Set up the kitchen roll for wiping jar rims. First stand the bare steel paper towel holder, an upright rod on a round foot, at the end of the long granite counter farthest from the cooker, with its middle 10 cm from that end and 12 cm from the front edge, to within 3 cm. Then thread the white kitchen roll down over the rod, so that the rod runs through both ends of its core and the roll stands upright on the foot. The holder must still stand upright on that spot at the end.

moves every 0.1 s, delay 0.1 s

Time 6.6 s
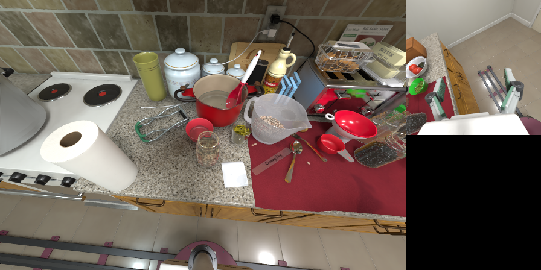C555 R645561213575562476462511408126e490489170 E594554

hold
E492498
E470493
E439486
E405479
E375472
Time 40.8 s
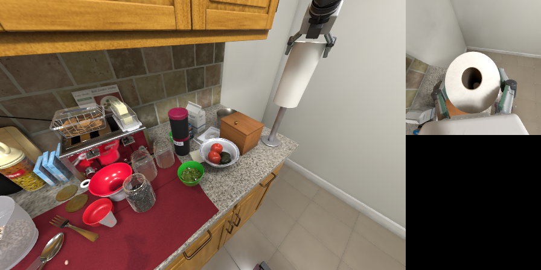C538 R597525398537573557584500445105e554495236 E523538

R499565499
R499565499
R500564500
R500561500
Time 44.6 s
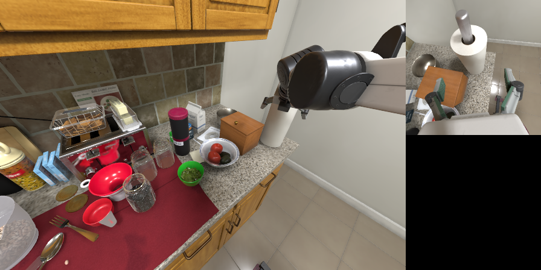C538 R579566370536574557584501445126e551494210 E523538

done
